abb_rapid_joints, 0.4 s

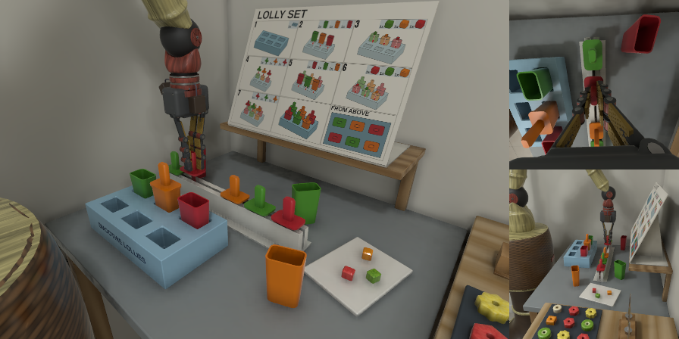R joints -8 12 39 95 0 34 104, 545 74 103, 0 -1 -100, 99 -10 0, 12. Torso joints 244. Camera 74 -431 394, 75 51 -42, 57 -82 1
MoveAbsJ [-8.2,12.4,38.6,95.0,-0.5,33.6,104.5], vmax, fine, tool0;
g_MoveTo 11.8;
Set_torso [244.4];

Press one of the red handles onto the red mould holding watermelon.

MoveAbsJ [-5.6,4.2,36.3,100.3,-0.4,39.1,101.8], vmax, fine, tool0;
g_MoveTo 7.0;
